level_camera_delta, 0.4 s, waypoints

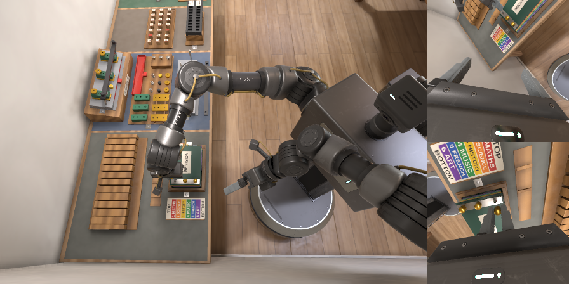R -195 960 251, 0 100 0, -100 0 1, 15. L 60 778 175, -60 78 -15, 68 61 41, 110. Base. Camera 1063, -3 92 38, 100 3 0

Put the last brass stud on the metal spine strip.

R506513493500500500485 L500500501 B500500500
